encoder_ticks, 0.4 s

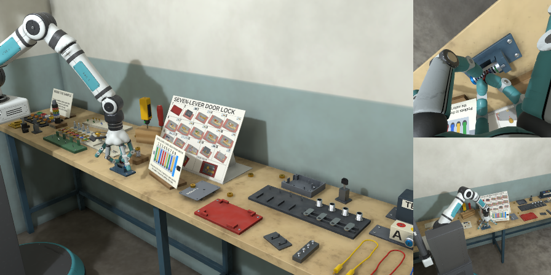R joints 68 50 96 0 34 -58, 264 -517 51, 0 0 -100, 99 -17 0, 10, tips 0 -13 133, 113 -37 129, 8 10 133, -8 10 133, -112 -37 130. Torso joints 748. Base. Camera -876 -1740 750, 77 53 -35, 55 -83 -5
2826,2611,3142,2043,2437,1385,10,0,-13,133,113,-37,129,8,10,133,-8,10,133,-112,-37,130,748,0,0,2048

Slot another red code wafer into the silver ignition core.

2824,2610,3146,2043,2434,1387,9,0,-13,133,113,-37,129,7,11,132,-7,11,133,-113,-37,129,748,0,0,2048
